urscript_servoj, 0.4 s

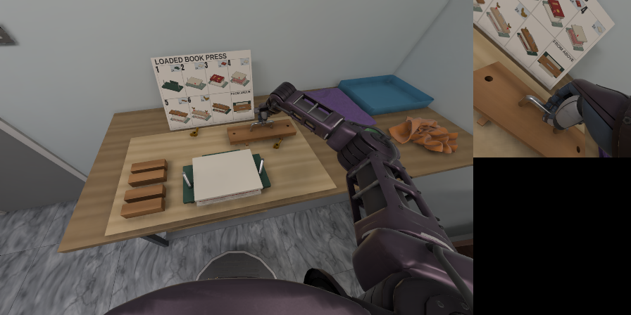R joints 73 31 -72 74 -126 63 -147, 651 -122 86, 0 0 -100, 98 18 0, 7, tips 12 29 104, 19 48 105, 5 48 105, -8 34 52, -17 33 47. Torso joints 637. Base. Camera 127 -3 530, 60 -1 -80, -2 -100 0
servoj([1.2685, 0.5384, -1.2504, 1.2851, -2.2023, 1.0916, -2.5626])
rq_move(234)
set_thumb([0.012, 0.029, 0.104])
set_index([0.019, 0.048, 0.105])
set_middle([0.005, 0.048, 0.105])
set_ring([-0.008, 0.034, 0.052])
set_little([-0.017, 0.033, 0.047])
set_torso([0.637])
set_base([0.000, 0.000, 0.0000])

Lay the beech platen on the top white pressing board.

servoj([1.3752, 0.5858, -1.2776, 1.4754, -2.1601, 1.2281, -2.4379])
rq_move(255)
set_thumb([0.015, 0.049, 0.096])
set_index([0.018, 0.038, 0.101])
set_middle([0.004, 0.037, 0.100])
set_ring([-0.008, 0.034, 0.050])
set_little([-0.017, 0.033, 0.044])
